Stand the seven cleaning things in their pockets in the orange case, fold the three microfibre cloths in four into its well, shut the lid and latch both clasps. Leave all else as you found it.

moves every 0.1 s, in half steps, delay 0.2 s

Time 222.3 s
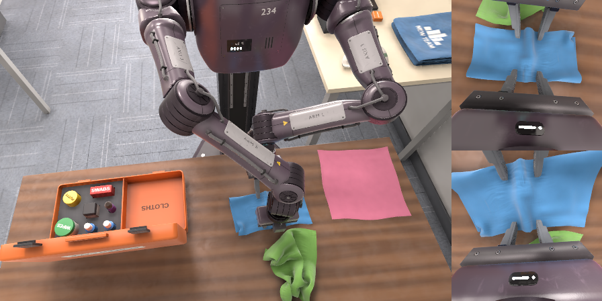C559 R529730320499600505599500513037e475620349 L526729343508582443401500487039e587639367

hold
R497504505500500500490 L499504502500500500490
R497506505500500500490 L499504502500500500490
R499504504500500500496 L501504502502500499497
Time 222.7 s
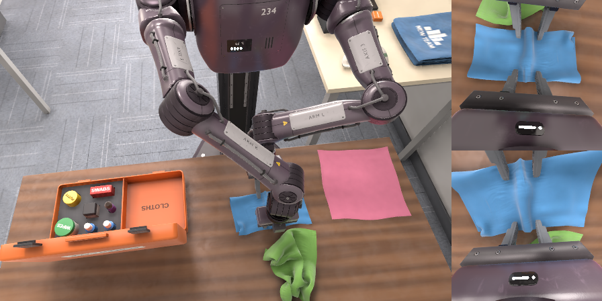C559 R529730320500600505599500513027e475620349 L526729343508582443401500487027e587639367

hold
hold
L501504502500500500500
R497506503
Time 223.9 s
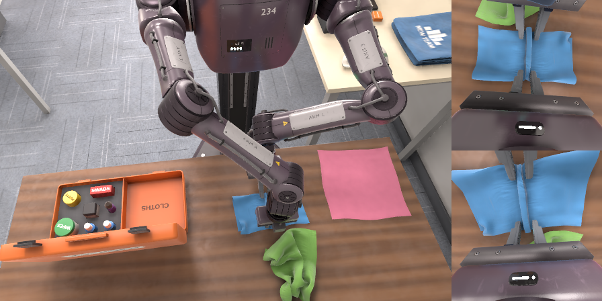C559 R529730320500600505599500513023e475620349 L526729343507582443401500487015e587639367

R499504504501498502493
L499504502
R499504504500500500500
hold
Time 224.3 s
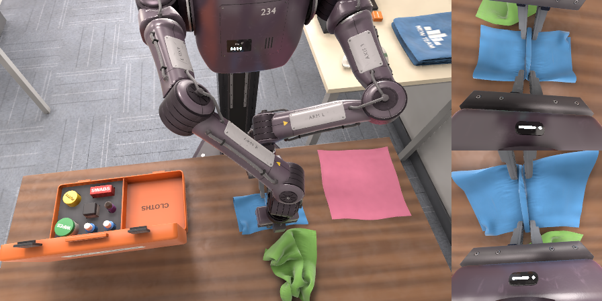C559 R529730320499600505599500514014e475620349 L526729343507582443401500487011e587639367

hold
hold
hold
hold
hold
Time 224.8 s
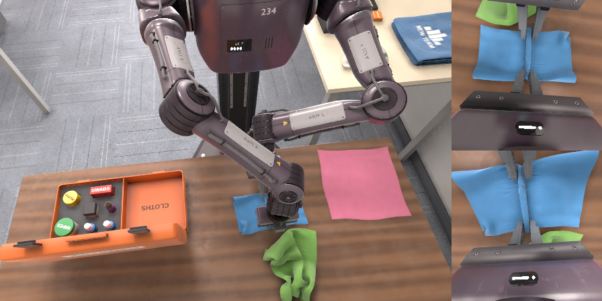C559 R529730320499600505599500514014e475620349 L526729343507582443401500487011e587639367

hold
R497506505
R497504505500500500494 L501504502502500499494
R497504505502500499494 L501504502502500499494
R497504503502500499495 L499504502500500500494
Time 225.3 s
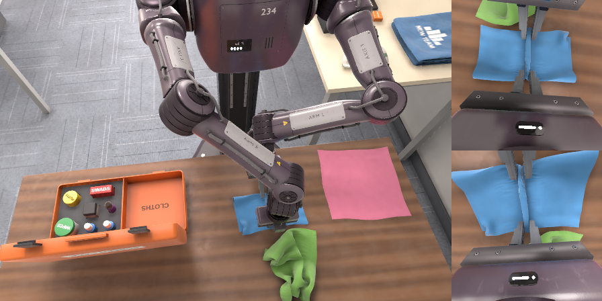C559 R529730321499600505599500514009e475620349 L526729343507582443401500487011e587639367

R497506503500500500495
R497504503500500500495 L501504504
hold
L501506502502500499500
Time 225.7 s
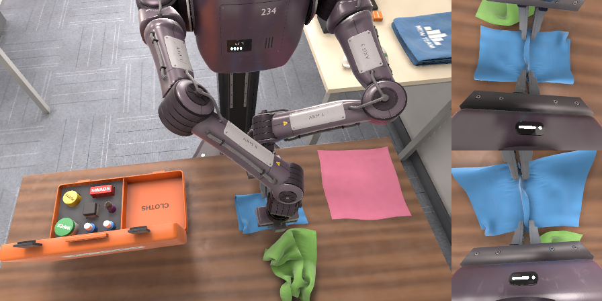C559 R529730321500600505599500514009e475620349 L526729343507582443401500487004e587639367

R497506503
hold
R497504503 L501504504
hold
L501506502
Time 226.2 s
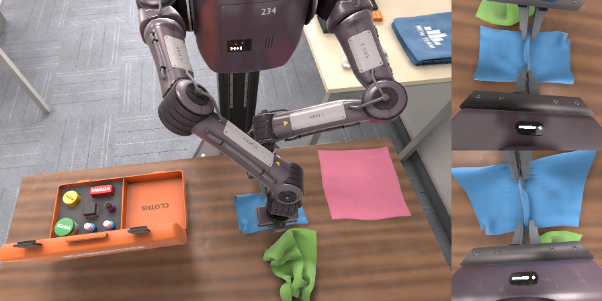C559 R529730321500600505599499514009e475620349 L526729343507582443401500487004e588639367

hold
hold
R497506503
L501504504
hold
R497504503 L501506502
hold
hold
L501504504
R497506503
hold
R497504503 L501506502
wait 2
L499504504
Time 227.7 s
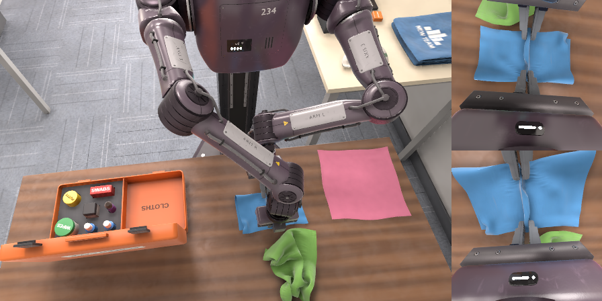C559 R529730321500600505599499514009e475620349 L526729343507582443401500487004e588639367

R497506503
L501506502
R497504503
hold
L501504504
hold
R497506503
L501506502
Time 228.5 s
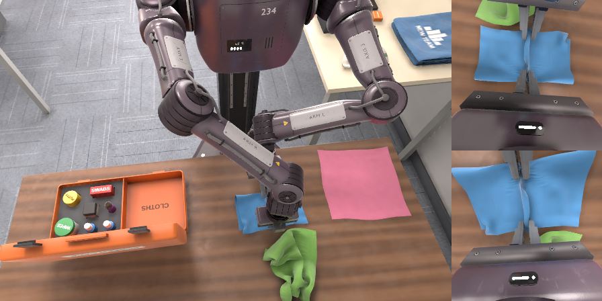C559 R529730320500600505599499514009e475620349 L526729343507582443401500487004e588639367

R497504503
hold
L501504504
hold
R497506503
L501506502
R497504503
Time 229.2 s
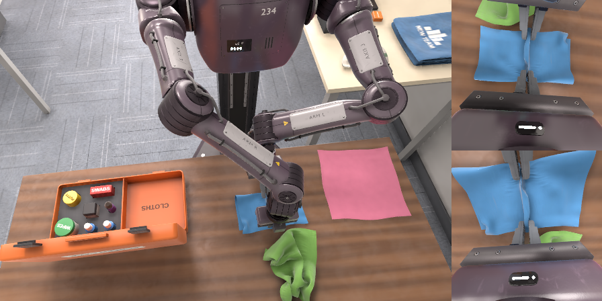C559 R529730320500600505599499514009e475620349 L526729343507582443401500487004e588639367

hold
hold
L501504504
R497506503
L501506502
R497504503
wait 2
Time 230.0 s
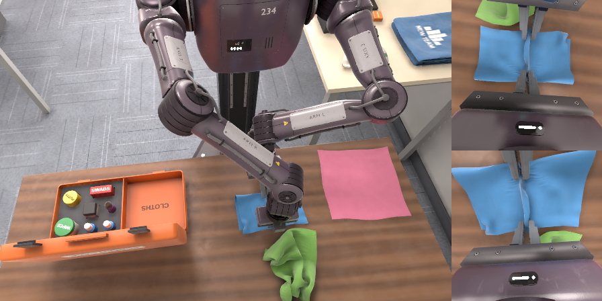C559 R529730320500600505599499514009e475620349 L526729343507582443401500487004e588639367

R497506503
L501504504
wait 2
R497500503 L499500504
R497496503501500502519 L500496506502500499524
R497496503 L500494506
R499494502
R503496503 L502496506
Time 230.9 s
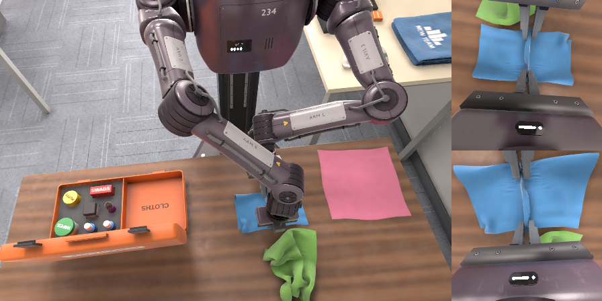C559 R529730321499600505599500514009e475620349 L526729343507582444401500487004e588639367

R505498503 L504498505
R505498503 L505498503
R505498503 L504498501
L502500501
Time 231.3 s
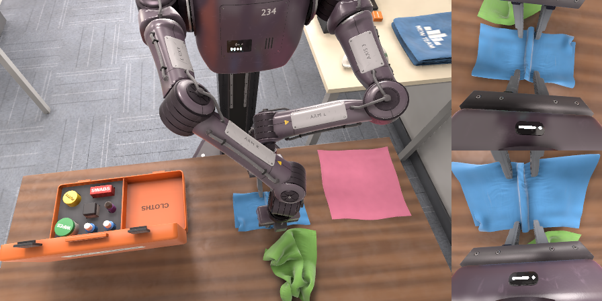C559 R530729321499600505599500514028e476619349 L527728344507582444401500487028e589639367

hold
R499502502 L499500502
R499504502
L499500502
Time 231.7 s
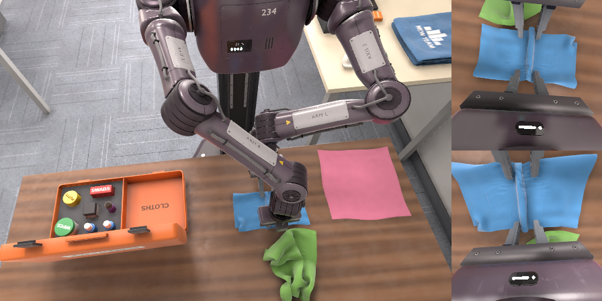C559 R531730321499600505599500514028e476620349 L527729344507582444401500487028e589639367

L499500502
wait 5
L497498503
hold
hold
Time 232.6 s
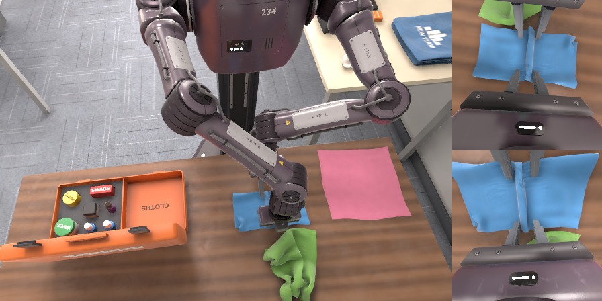C559 R531730321499600505599500514028e476620349 L527729344507582444401500487028e589639367

hold
R499500502 L498500501
R499502502 L500502500
R499504502 L500502500
R499506502 L499502498
hold
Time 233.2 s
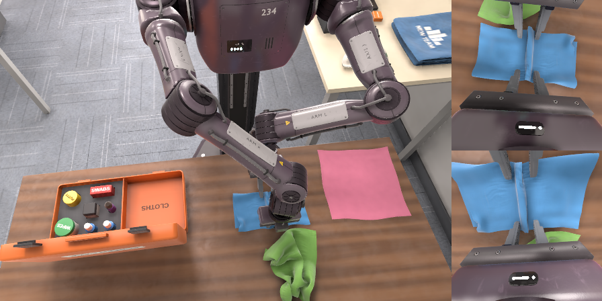C559 R531730321499600505599500514028e476620349 L527729344507582444401500487028e589639367

L500504500
hold
hold
R499506502500500500490 L500504500500498500490
R499506502500500500490 L500504500500498500490
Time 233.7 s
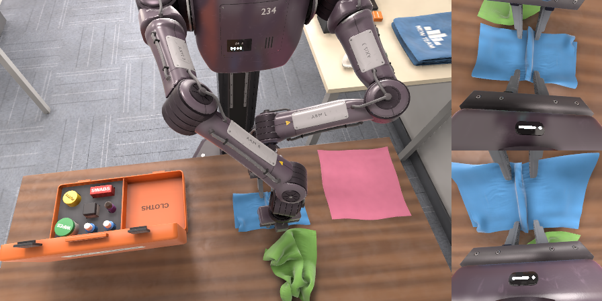C559 R531730321499600505599500514028e476620349 L527729343507582443401500487028e589639367

R499504502500500500490 L500504500500500500490
hold
L501504502502500499490
R497504505502500499496
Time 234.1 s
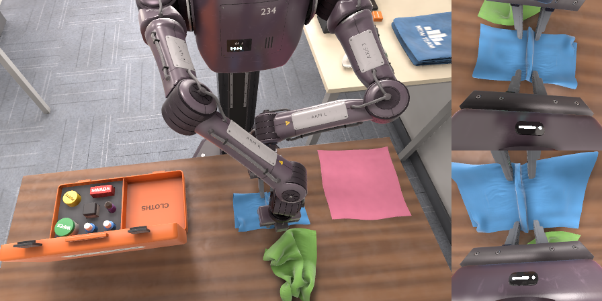C559 R531730321499600505599500514018e476620349 L527729343507582443401500487018e589639367

hold
L501504502500500500500
R497506503
hold
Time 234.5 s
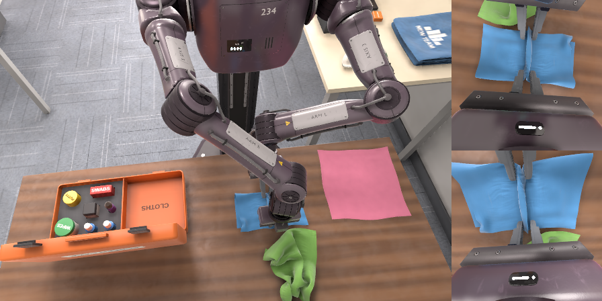C559 R531730321500600505599500514015e476620349 L527729343507582443401500487013e589639367

R497504503500500500493 L501504502502500499493
R497506503500500500493 L501504502502500499493
R499506504500500500495
hold
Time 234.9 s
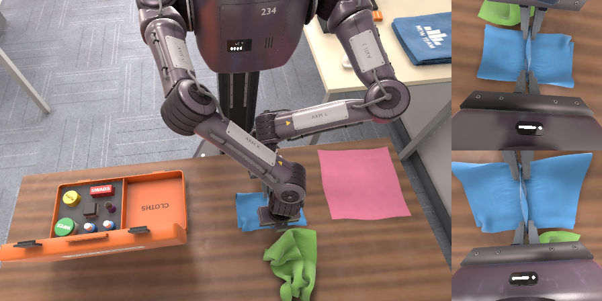C559 R530730321500600505599500514006e476620349 L527729343507582443401500487005e589639367

hold
R499504504
hold
hold
R499506504
hold
hold
R499504504
L499504502500500500500
hold
R499506504
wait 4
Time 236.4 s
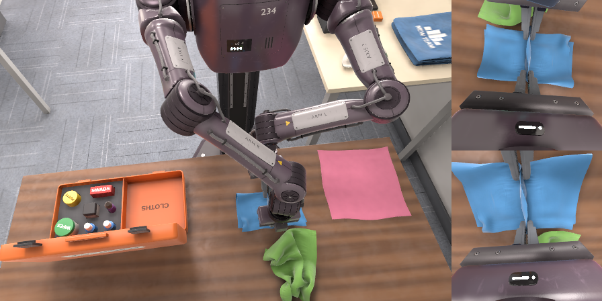C559 R530730321499600504599500514003e476620349 L527729343508582443401500487005e589639367

hold
R499504504
hold
hold
R499506504
hold
hold
hold
hold
hold
hold
R499504504
hold
R499506504
hold
hold
hold
hold
hold
hold
hold
hold
R499504504
hold
R499506504
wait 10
R499498504 L499498502
R499492504 L499490502
R499480502 L501478502
R499468502 L499466504
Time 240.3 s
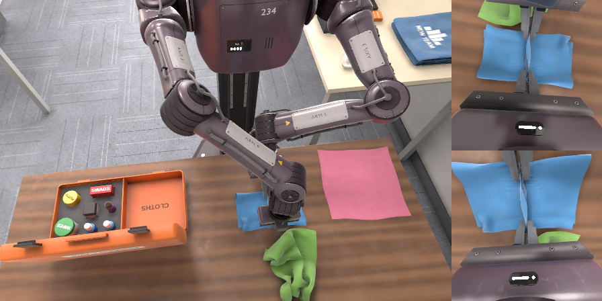C559 R530730321499600505599500514003e475620349 L527728343507582443401500487004e589639367

R498462501502500501500 L497464505e493478491
R499466502502500501500 L499466502e486462485
R500474500 L499474502e486466487
R498484501 L499482502e490476492
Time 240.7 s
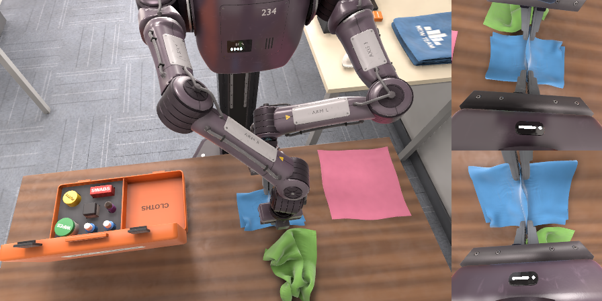C559 R531723321499600506599500514003e474615349 L527721343507582443401500487004e588634365

R499490502
hold
hold
hold
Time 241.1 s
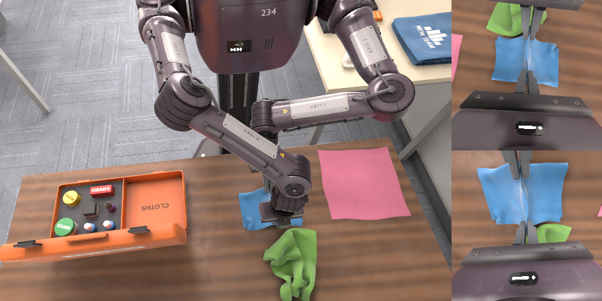C559 R531720321499600506599500514003e474614348 L527719343507582443401500487004e587631364

hold
R498492501 L499490502e494488500
R498480501 L499478502e492472494
R499466502 L499466502500498500500e489460491
R497458503 L499458502e487448489
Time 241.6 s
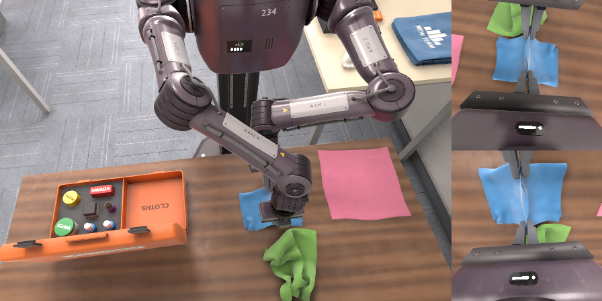C559 R531718320499600506599500514003e473613348 L527717343507582443401500487004e586628363

R496452501 L499452502e489442491
R499452502 L497452503e488440493
R499452502 L498452501499500498500e487440497
R497452503498502501500 L499452502e490440501
